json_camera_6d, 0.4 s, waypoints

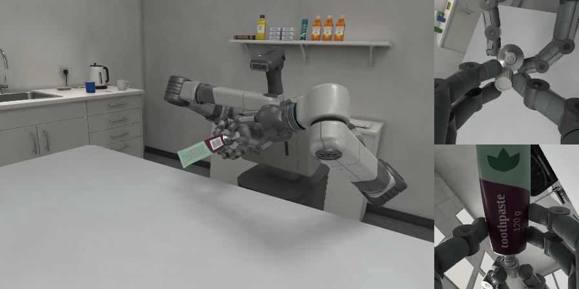R 11 -9 813, -63 21 -75, 39 92 -7, 28, tips 0 -22 144, 12 24 146, -12 22 146. L 51 -23 761, -68 20 70, 55 77 31, 8, tips 0 13 145, 12 -12 146, -12 -12 146. Camera 395, 4 -96 -28
{"right": {"position": [0.011, -0.009, 0.813], "rotation": [-0.676, 0.334, 0.657, 0.391, 0.918, -0.065], "gripper": 0.028, "thumb": [0.000, -0.022, 0.144], "index": [0.012, 0.024, 0.146], "middle": [-0.012, 0.022, 0.146]}, "left": {"position": [0.051, -0.023, 0.761], "rotation": [0.478, -0.598, 0.643, 0.550, 0.775, 0.312], "gripper": 0.008, "thumb": [0.000, 0.013, 0.145], "index": [0.012, -0.012, 0.146], "middle": [-0.012, -0.012, 0.146]}}

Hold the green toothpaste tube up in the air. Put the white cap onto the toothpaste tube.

{"right": {"position": [0.011, -0.009, 0.813], "rotation": [-0.676, 0.333, 0.657, 0.390, 0.919, -0.065], "gripper": 0.014, "thumb": [0.000, 0.005, 0.132], "index": [0.012, -0.002, 0.136], "middle": [-0.012, 0.000, 0.137]}, "left": {"position": [0.053, -0.022, 0.777], "rotation": [0.428, -0.674, 0.602, 0.591, 0.713, 0.378], "gripper": 0.000, "thumb": [0.000, 0.006, 0.142], "index": [0.012, -0.007, 0.144], "middle": [-0.012, -0.005, 0.144]}}
